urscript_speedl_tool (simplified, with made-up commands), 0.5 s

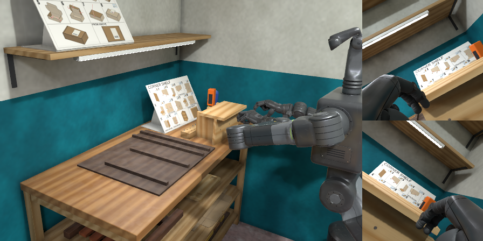R 451 539 1664, -64 68 35, -57 -73 38, 38, tips 15 21 125, 23 73 125, 6 73 125, -10 40 66, -22 39 59. L 336 539 1492, -47 67 57, 57 73 -38, 38, tips 15 -20 124, 24 -73 125, 6 -74 125, -10 -40 66, -21 -39 60. Base. Camera 689, 1 34 94, 100 -3 0

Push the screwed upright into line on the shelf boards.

right: speedl(in_tool([-0.004, 0.008, 0.047, -0.67, 0.00, -0.05]), a=5)
right: rq_move(153)
right: set_thumb([0.000, 0.000, 0.000])
right: set_index([0.000, 0.000, 0.000])
right: set_middle([0.000, 0.000, 0.000])
right: set_ring([0.000, 0.000, 0.000])
right: set_little([0.000, 0.000, 0.000])
left: speedl(in_tool([-0.009, -0.008, 0.046, 0.67, 0.00, 0.14]), a=5)
left: rq_move(153)
left: set_thumb([0.000, 0.000, 0.000])
left: set_index([0.000, 0.000, 0.000])
left: set_middle([0.000, 0.000, 0.000])
left: set_ring([0.000, 0.000, 0.000])
left: set_little([0.000, 0.000, 0.000])
set_base([0.000, 0.000, 0.000])
